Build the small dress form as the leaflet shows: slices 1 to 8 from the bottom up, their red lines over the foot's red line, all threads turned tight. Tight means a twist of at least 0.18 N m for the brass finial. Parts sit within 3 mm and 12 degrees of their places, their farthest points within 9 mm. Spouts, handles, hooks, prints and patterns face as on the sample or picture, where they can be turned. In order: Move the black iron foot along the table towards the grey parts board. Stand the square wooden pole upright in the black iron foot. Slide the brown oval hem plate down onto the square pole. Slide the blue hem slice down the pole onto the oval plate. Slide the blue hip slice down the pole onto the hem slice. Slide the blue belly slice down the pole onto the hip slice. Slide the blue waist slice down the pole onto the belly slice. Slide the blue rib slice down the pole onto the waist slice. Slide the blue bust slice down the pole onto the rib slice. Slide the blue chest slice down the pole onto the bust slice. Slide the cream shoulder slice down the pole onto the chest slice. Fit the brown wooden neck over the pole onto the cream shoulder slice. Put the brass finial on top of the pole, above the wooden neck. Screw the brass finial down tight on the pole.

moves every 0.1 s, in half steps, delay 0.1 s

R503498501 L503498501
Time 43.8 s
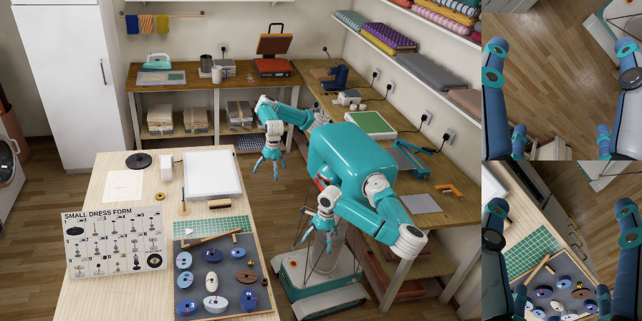C537 R541748567500600501532501405126t500427623i572500623m500572623r428500623e538707638 L587770486501600500468500595126t500573623i573500623m500427623r427500623e648727446

R503492501e496506497 L503492501
R503480501e493510495 L503480501e497496499
R501466502e492504493 L500466500e495490498
R503452501e496494491 L500454500e493482499
R503450501e497486490 L503450501e496476500
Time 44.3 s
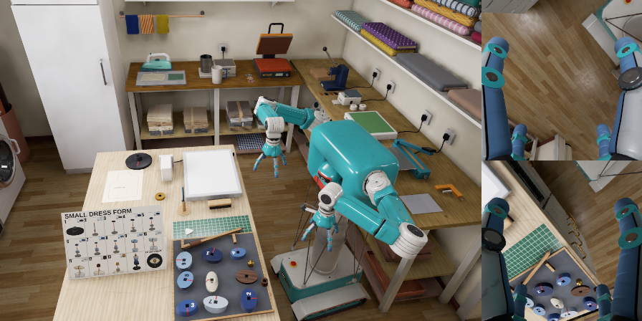C537 R541742567500600500531500405126t500427623i572500623m500572623r428500623e537707636 L587764485501600500468500595126t500573623i573500623m500427623r427500623e647724446

R503454501e498482492 L503454501e496474500
R500454500e499476494 L500454500e496470500
R500454500e500474496 L501454502e497468499
R501454502e500472496 L503454501e498466501
R503454501e500474496 L502454499e498466501
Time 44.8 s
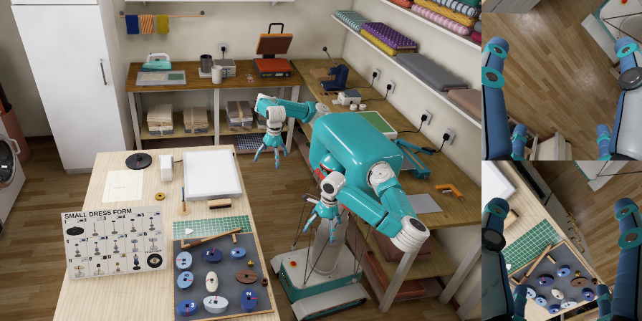C537 R541730567500600501531501405126t500427623i572500623m500572623r428500623e537701635 L587752486501600500468500595126t500573623i573500623m500427623r427500623e646716446

R502456499e501474493 L500454500e496468502
R502462499e499480494 L501460502e496472500
R501468502e497484495 L503468501e498474501
R501478502e498492496 L502478499e501480497
Re498504496 Le497498499
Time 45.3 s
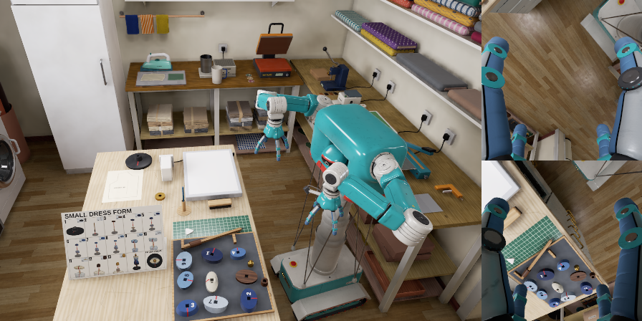C537 R541721567500600501531501405126t500427623i572500623m500572623r428500623e537696633 L587743485501600500468500595126t500573623i573500623m500427623r427500623e645709446

hold
hold
hold
hold
B500500499
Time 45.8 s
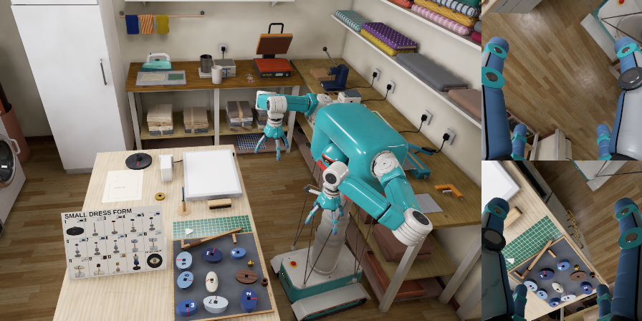C537 R541721567500600501532501405126t500427623i572500623m500572623r428500623e537697633 L587743486501600500468500595126t500573623i573500623m500427623r427500623e645709446

B501500496
B501500489
B502500481
R503496501 B503499475
L502496504 B504498470
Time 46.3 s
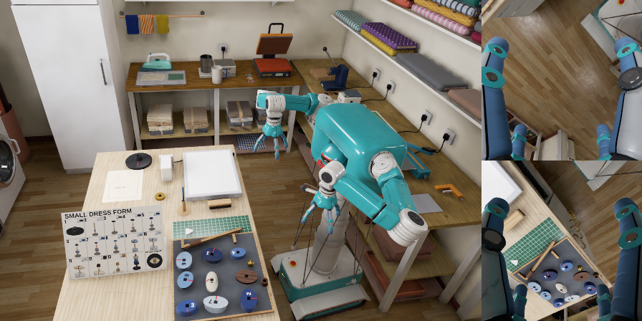C537 R539721571500600501527501404126t500427623i572500623m500572623r428500623e538696637 L582743487501600500472500596126t500573623i573500623m500427623r427500623e638709446

B504497464
R499498503 L498498501 B505496459
B506495455
B507493452
B508492448
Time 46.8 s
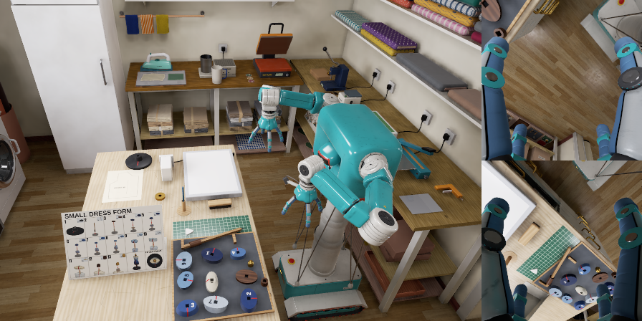C537 R534721586500600501511501401126t500427623i572500623m500572623r428500623e544696651 L562743497501600500489500599126t500573623i573500623m500427623r427500623e610709446

B508490446
B508488442
L501498502 B509486439
B510484435
R499498503 B511482436
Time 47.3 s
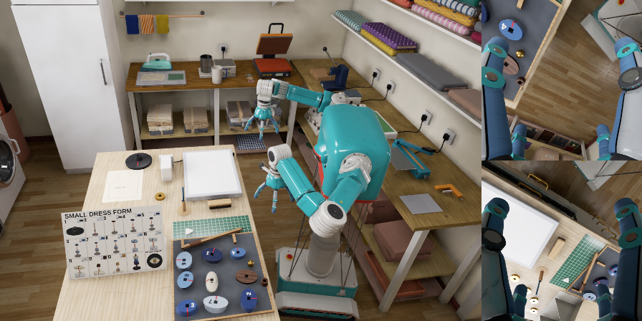C537 R531721610500600501485501401126t500427623i572500623m500572623r428500623e557696671 L536743517501600500514500599126t500573623i573500623m500427623r427500623e569709456

B512479434
L500498500 B513477434
B515474437
B516472437
B516470436
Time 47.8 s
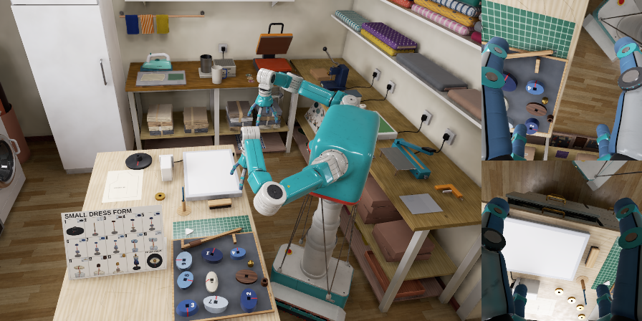C537 R536721640500600501456501410126t500427623i572500623m500572623r428500623e579696689 L511743549501600500544500590126t500573623i573500623m500427623r427500623e524709481

R501498502 B515468435
B515465435
L501496502 B515463437
B514460438
B514458439
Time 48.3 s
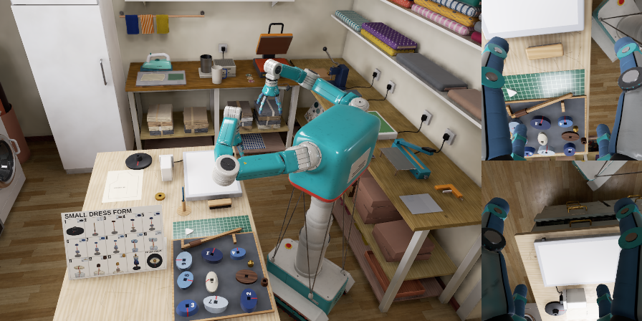C537 R547721668500600501430501429126t500427623i572500623m500572623r428500623e604697701 L495743590501600499570500572126t500573623i573500623m500427623r427500623e487709521

B514455441
B513453444
B512451446
B511449450
B510446455
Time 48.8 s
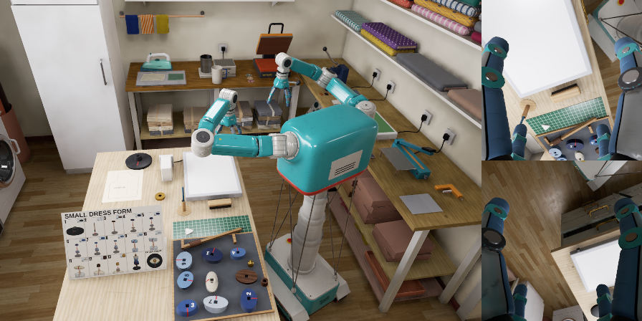C537 R564721690501600500413501451126t500427623i572500623m500572623r428500623e627696706 L492743629500600499587500549126t500573623i573500623m500427623r427500623e464709566

B509444459
B508442462
L502498499 B507440467
B505438472
B504436477
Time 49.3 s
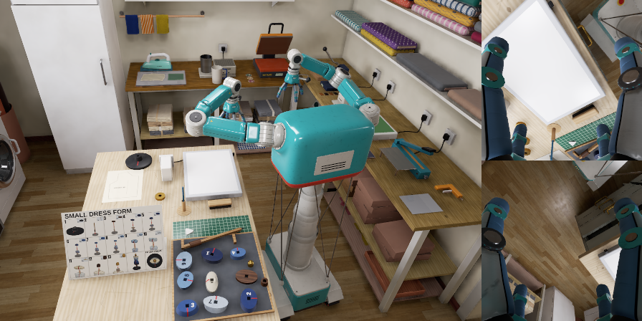C537 R579721703501600500404501471126t500427623i572500623m500572623r428500623e645696706 L497743659500600499595500530126t500573623i573500623m500427623r427500623e456709603

B504435483
L499498498 B503433489
B501432495
B499431501
B498430508
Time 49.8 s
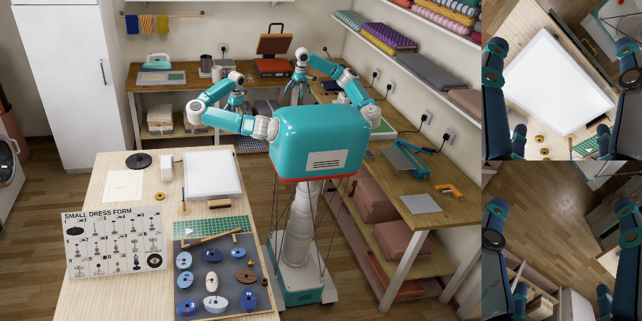C537 R588721710501600500402501481126t500427623i572500623m500572623r428500623e654696705 L501743675500600499598500519126t500573623i573500623m500427623r427500623e454709623

R499496494 B497429511
hold
hold
hold
hold
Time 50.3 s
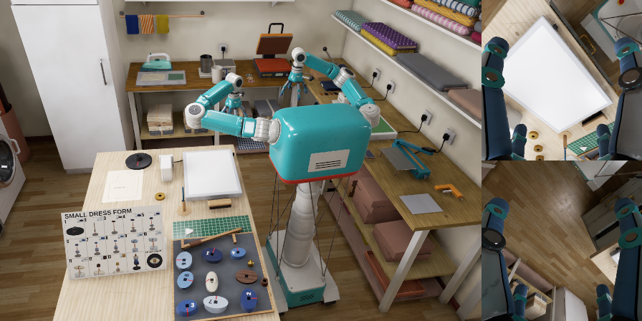C537 R585721708501600501402501478126t500427623i572500623m500572623r428500623e651696706 L500743670500600499597500522126t500573623i573500623m500427623r427500623e455709617

hold
hold
hold
L498494487
L504496496
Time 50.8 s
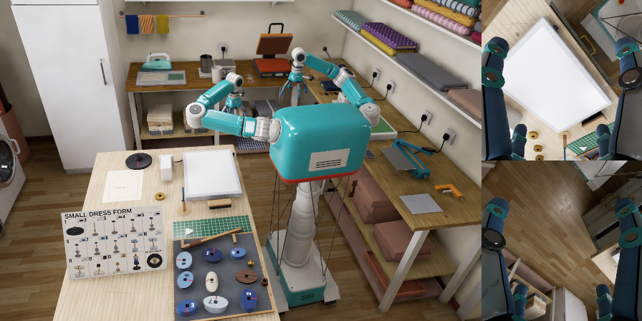C537 R583721707501600501403501475126t500427623i572500623m500572623r428500623e649696707 L498743666500600499597500526126t500573623i573500623m500427623r427500623e455709613

R506500508
R501502506 L501500506 B502500510
L496498497 B509500531
R490496489 B519501514
B531503468
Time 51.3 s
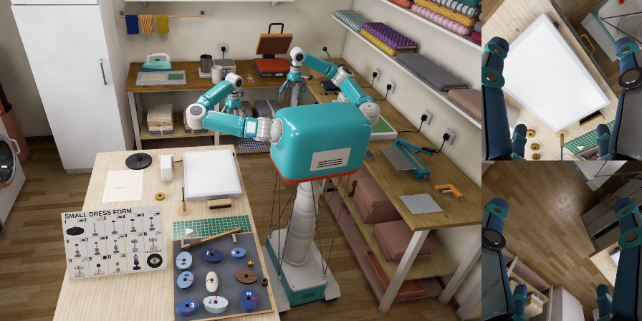C537 R583720711501600501403502476126t500427623i572500623m500572623r428500623e650696712 L498743672501600500597499524126t500573623i573500623m500427623r427500623e456709620

B542505485
B551505479
B558504472
R506496499 B563502468
L506496504 B565501465
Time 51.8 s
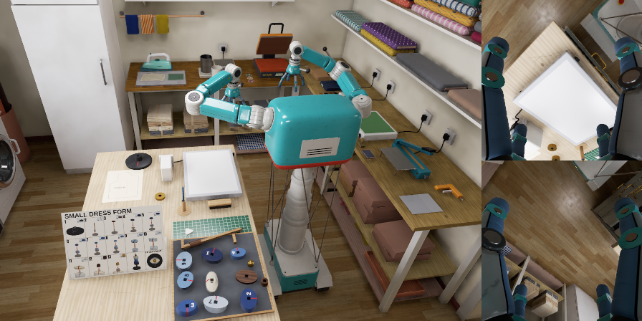C537 R584721741501600501402501482126t500427623i572500623m500572623r428500623e649696737 L497742706500600499598500519126t500573623i573500623m500427623r427500623e450709655

B564500466
B561499468
B556497473
B547497479
B537496489
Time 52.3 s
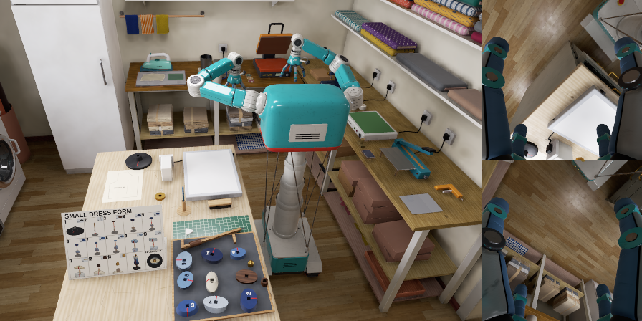C537 R590721773501600500400501492126t500427623i572500623m500572623r428500623e654696760 L499743748500600499600500508126t500573623i573500623m500427623r427500623e447709701

B525495497
B513494504
B507494510
L499496494 B508495514
B514495521
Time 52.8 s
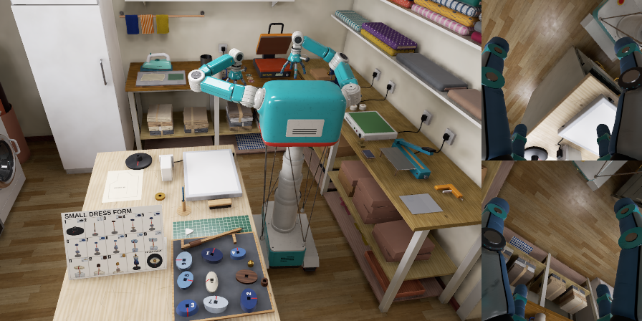C537 R590721779501600500400501493126t500427623i572500623m500572623r428500623e654696767 L499742755500600499600500507126t500573623i573500623m500427623r427500623e447709710

B521496533
R499500503 B527497547
R496498497 L498498496 B534498559
B540501566
B546503573
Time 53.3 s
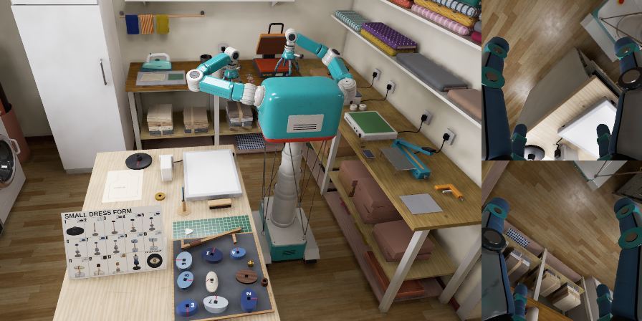C537 R577721795501600500402501482126t500427623i572500623m500572623r428500623e642696791 L490742760500600499598500519126t500573623i573500623m500427623r427500623e442709710

R497498504500498500500 L498500501 B552505578
R497498499 B558508576
B562510573
L498498501 B566512570
L498498501 B568513566
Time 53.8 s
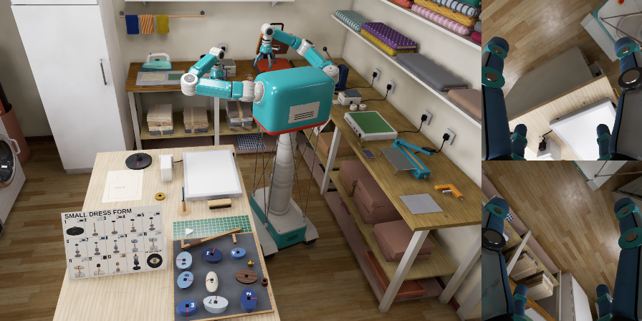C537 R538721817500600501412501452126t500427623i572500623m500572623r428500623e601697832 L466742757500600499588500548126t500573623i573500623m500427623r427500623e436709694

B569515561
B571517561
B572518562
B572520562
R501496497 B573521561
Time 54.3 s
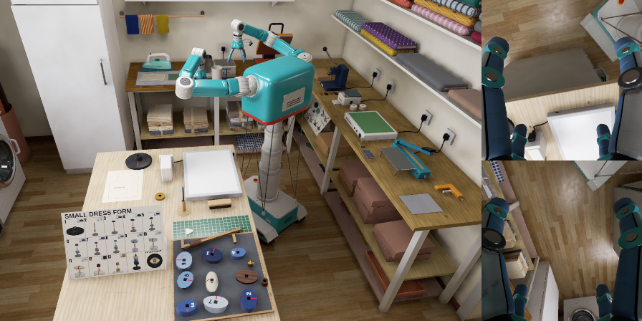C537 R491721832500600501431501428126t500427623i572500623m500572623r428500623e547697866 L440742753501600499569500572126t500573623i573500623m500427623r427500623e431709684

B572523558
B570524557
L499498498 B568525553
B564527548
B559528543
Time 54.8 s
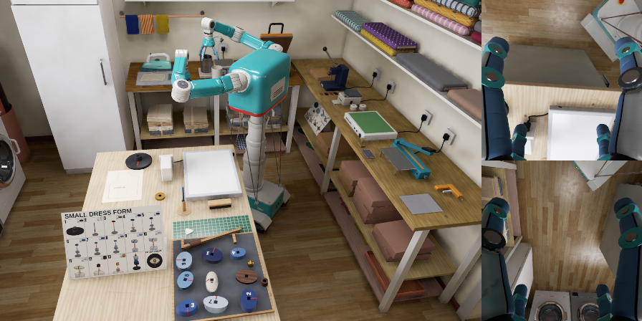C537 R444721834500600501454501411126t500427623i572500623m500572623r428500623e489696882 L417743744501600499547500588126t500573623i573500623m500427623r427500623e428709675

B554529537
B549531530
L500498500 B542532523
B535533517
R506496499500502500500 B528534509
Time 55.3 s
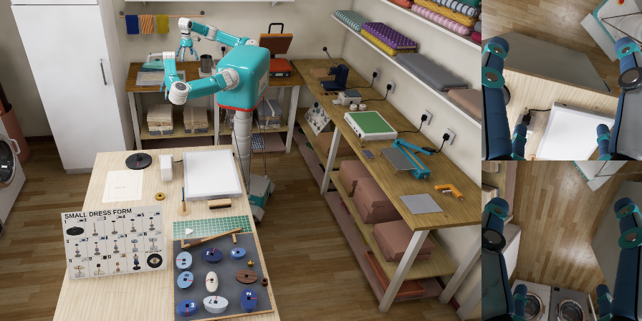C537 R412721828500600501471501404126t500427623i572500623m500572623r428500623e448696884 L403743735501600500529500596126t500573623i573500623m500427623r427500623e427709669

L504496500 B521535501
B513536493
hold
hold
hold
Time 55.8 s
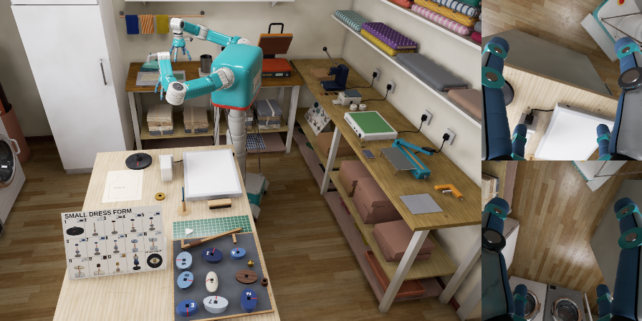C537 R406721829500600501471501404126t500427623i572500623m500572623r428500623e438696884 L397743736501600500528500596126t500573623i573500623m500427623r427500623e424709669

hold
hold
hold
hold
Lt500501500i501500500m500499500r499500500 B500500500
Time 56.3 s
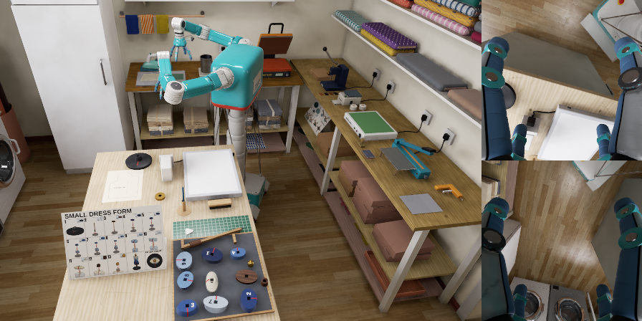C537 R406721830500600501471501404126t500427623i572500623m500572623r428500623e441696885 L397743737501600500529500596126t500573623i573500623m500427623r427500623e421709671

Lt500509496i509500496m500491496r491500496
Lt500520488i520500488m500480488r480500488
R502498499 L504498498t500527481i527500480m500473480r473500480
Lt500523480i524500479m500476479r476500479
L502496499
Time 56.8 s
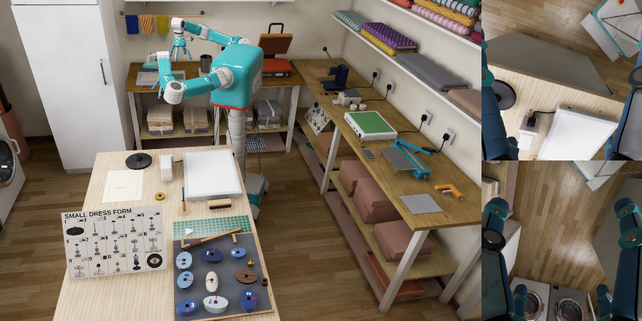C537 R406721829500600501471501404126t500427623i572500623m500572623r428500623e441696885 L397743736501600500529500596126t500598607i598500606m500402606r402500606e421709671

R499498503
hold
hold
L489502492500504500500t500496505i497500503m500503503r503500503e506490495
L471508481500508500500t500489510i492500507m500508507r508500507e513486489
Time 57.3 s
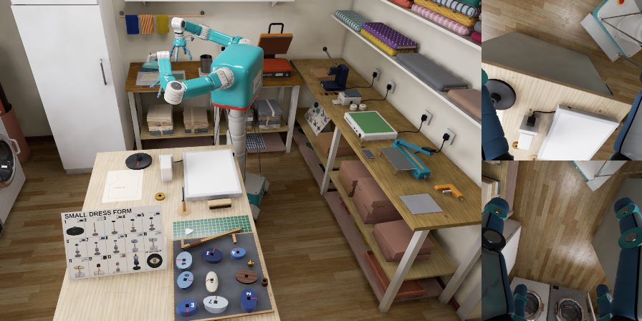C537 R406721830500600501471501404126t500427623i572500623m500572623r428500623e441696885 L396743736501600500530500595126t500604600i601500604m500399604r399500604e421708671

L442518464500516500500t500489509i492500506m500508506r508500506e513496489
L417526450501524502500t500491506i496500502m500504502r504500502
L401530440501528502500t500499500i500500499m500500499r500500499
L396532435501528502500t500499500i502500497m500498497r498500497
L402534433501528502500t500499501i514500486m500486486r486500486
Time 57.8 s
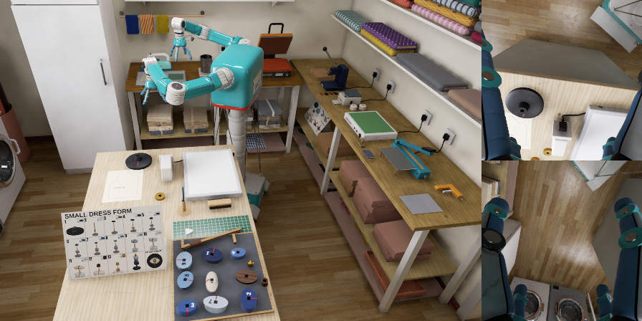C537 R406721830500600501471501404126t500427623i572500623m500572623r428500623e441697885 L374751722501600500548499588126t500594609i590500614m500410614r410500614e422711670

L409536429499530503500t500501499i514500486m500486486r486500486
L427540425499530503500t500493504i502500498m500498498r498500498
L447544417499528503500t500499501i504500496m500496496r496500496
L471550410499528503500i495500504m500505504r505500504
L489554402499528503500i496500502m500504502r504500502
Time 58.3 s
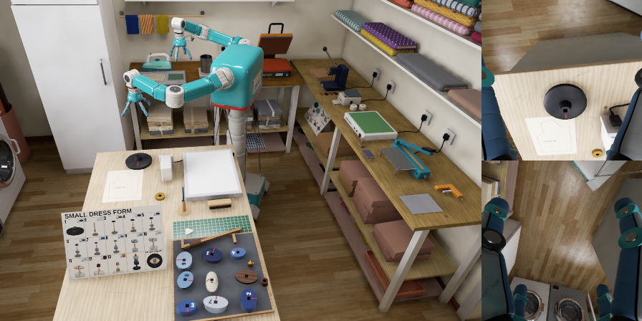C537 R406721830500600501471501404126t500427623i572500623m500572623r428500623e441697885 L357763701501600500570499572126t500591611i597500608m500403608r403500608e422715669

L506556396498528501500t500492505i496500504m500504504r504500504
L520560392498528501500t500479511i477500514m500523514r523500514
L524562392501526502500t500499500i500500499m500500499r500500499
L524562392501526502500t500496502i488500507m500512507r512500507
L522562400498524501500t500489504i478500507m500522507r522500507
